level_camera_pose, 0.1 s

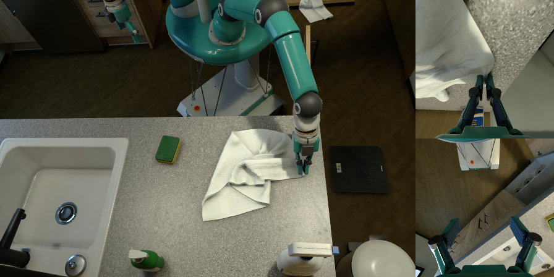R -395 743 876, 0 100 0, 65 0 -76, 96. L 164 930 392, -1 91 -41, 100 0 -3, 5. Camera 1821, -13 86 49, 99 15 0
R401686469500600500565500424096 L541733348499591459600500497005

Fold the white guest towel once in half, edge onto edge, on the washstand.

L541733348499591459600500497007
